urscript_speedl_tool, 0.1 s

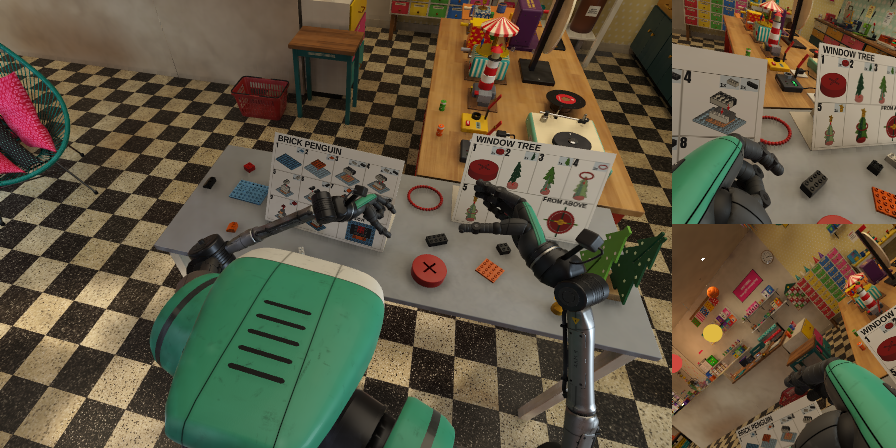R 267 488 471, -88 11 47, 46 -10 88, 96, tips 15 -12 123, 21 106 124, 4 106 125, -13 107 122, -28 104 102. L 155 742 654, 74 64 -21, -26 -2 -97, 51, tips 15 -2 124, 15 -92 125, 6 -43 74, -10 -40 66, -21 -39 60. Base. Camera 929, 1 75 66, 100 -1 0

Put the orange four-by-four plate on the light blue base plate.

speedl(in_tool([0.000, 0.000, 0.000, 0.00, 0.00, 0.00]), a=5) # right
rq_move(0) # right
set_thumb([0.000, 0.000, 0.000]) # right
set_index([0.000, 0.000, 0.000]) # right
set_middle([0.000, 0.000, 0.000]) # right
set_ring([0.000, 0.000, 0.000]) # right
set_little([0.000, 0.000, 0.000]) # right
speedl(in_tool([0.059, -0.001, 0.226, -0.46, -0.29, 0.41]), a=5) # left
rq_move(120) # left
set_thumb([0.000, 0.000, 0.000]) # left
set_index([0.000, 0.000, 0.000]) # left
set_middle([0.000, 0.000, 0.000]) # left
set_ring([0.000, 0.000, 0.000]) # left
set_little([0.000, 0.000, 0.000]) # left
set_base([0.000, 0.000, 0.00])
